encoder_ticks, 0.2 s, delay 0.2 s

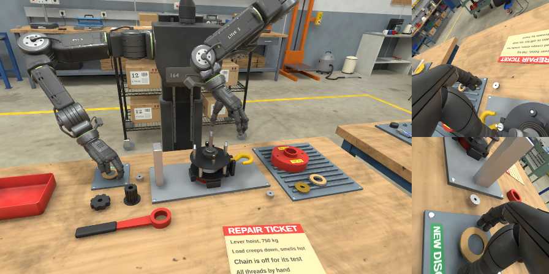R joints 90 84 -122 115 95 -27 -31, 404 -312 25, 0 0 -100, 64 76 0, 64, tips 13 1 105, 20 78 106, 6 77 105, -8 34 56, -17 33 50. L joints 125 6 -125 107 91 -81 137, 482 38 198, 1 1 -100, -70 -71 -1, 81, tips 13 8 104, 20 -87 105, 5 -87 105, -8 -34 55, -18 -33 50. Torso joints 705. Base. Camera 1068 -187 508, -84 24 -49, 25 97 4
3070,3005,661,3357,3134,1746,1700,64,13,1,105,20,78,106,6,77,105,-8,34,56,-17,33,50,3468,2117,625,3260,3078,1131,3607,81,13,8,104,20,-87,105,5,-87,105,-8,-34,55,-18,-33,50,705,0,0,2048

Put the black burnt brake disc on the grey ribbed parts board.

3070,3005,661,3358,3133,1746,1702,64,12,0,105,20,78,106,6,77,105,-8,34,56,-17,33,50,3388,2015,603,3190,3087,1135,3701,81,13,8,104,19,-87,105,5,-86,105,-8,-34,54,-18,-33,50,705,0,0,2048
